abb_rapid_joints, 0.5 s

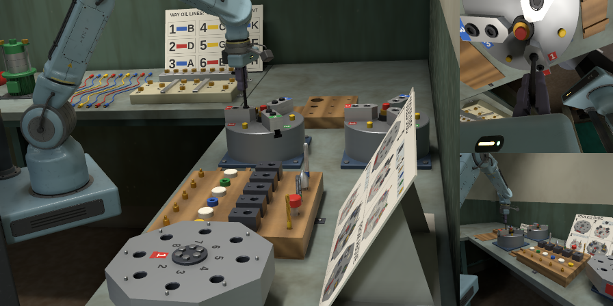R joints 29 26 21 97 -29 69 -151, 546 -119 190, 0 0 -100, -80 -60 0, 7. Torso joints 457. Base. Camera -163 -1643 622, 37 86 -35, 90 -42 -9
MoveAbsJ [28.8,25.6,20.7,96.9,-29.2,69.5,-150.9], vmax, fine, tool0;
g_MoveTo 7.4;
Set_torso [456.9];
Set_base [0.0,0.0,0.0];

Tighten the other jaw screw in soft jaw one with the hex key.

MoveAbsJ [28.0,25.9,19.7,97.2,-28.5,68.6,-146.7], vmax, fine, tool0;
g_MoveTo 0.0;
Set_base [-0.1,-0.1,0.0];
